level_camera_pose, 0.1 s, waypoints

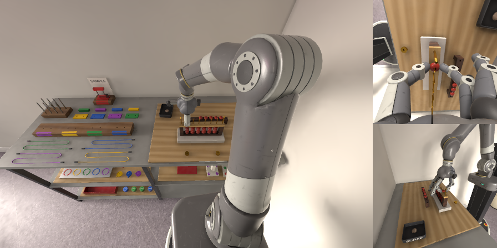R 4 602 548, 0 100 5, -2 -5 100, 21, tips 0 -24 176, 30 95 176, 0 21 178, -30 95 176. Base. Camera 774, 0 76 65, 100 0 0
R501651387500600505498495600021t500500500i500500500m500500500r500500500 B500500500

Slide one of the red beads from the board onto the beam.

R501653387500600506498494600007t500502499m500497499
